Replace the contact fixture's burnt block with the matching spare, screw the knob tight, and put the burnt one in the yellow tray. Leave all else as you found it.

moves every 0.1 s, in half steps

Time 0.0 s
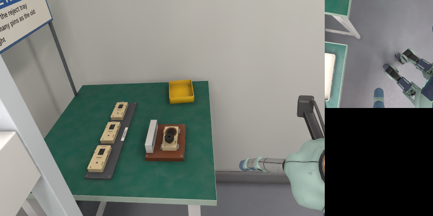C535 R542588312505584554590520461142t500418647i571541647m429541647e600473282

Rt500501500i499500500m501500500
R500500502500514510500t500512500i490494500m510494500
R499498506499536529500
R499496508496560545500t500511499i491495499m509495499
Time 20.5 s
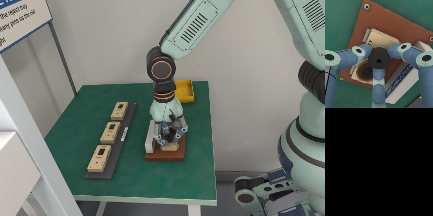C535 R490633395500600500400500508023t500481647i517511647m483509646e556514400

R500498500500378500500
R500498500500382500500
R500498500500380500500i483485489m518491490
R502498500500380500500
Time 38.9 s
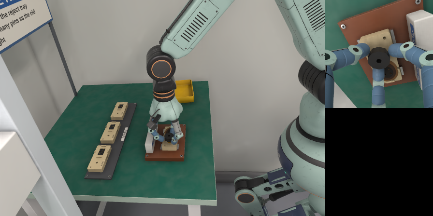C535 R490632395500600500443500582029t500477646i519512646m480511646e556514400

hold
hold
R500500500500496500500t500503501i497497501m504498501
R500500500500494500500
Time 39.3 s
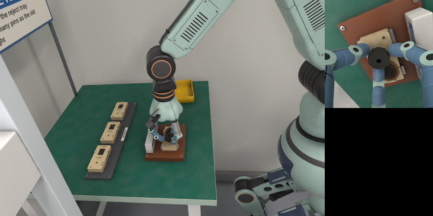C535 R490632395500600500444500583029t500478646i520512646m480511647e556514400

R500500500500492500500t500504500m504498500
R500500500500482500500i497498498m504498498
R500500500500442500500t500508496i490494494m511494494
R500500500500404500500t500514493i483489490m518491490
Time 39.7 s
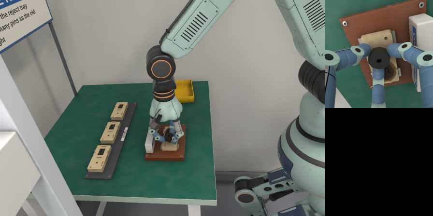C535 R490632395500600500428500569025t500480647i518511647m482509647e556514400

R500500500500386500500t500515492i481488489m520490488
R500498500500382500500t500514493m519490489
R500498500500382500500i483487490
R500498500500384502500
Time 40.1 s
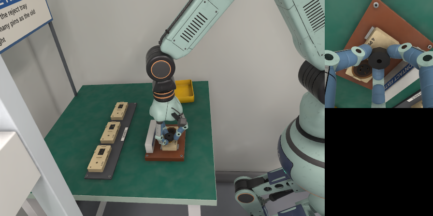C535 R490632395501600500400501491023t500481646i517511646m483509646e556514400

R500498500500382502500m519491490
R500498498500384500500
R500498498500382500500
R500498500500382500500
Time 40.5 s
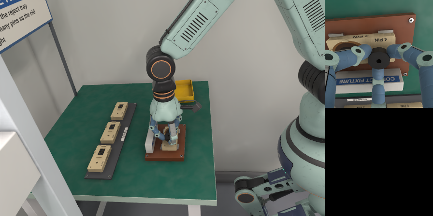C535 R489632395500600500444500417023t500480646i517511646m483509646e556514400

R500498500500384500500
R502498500500384500500
R502498500500382500500
R502498500500384500500
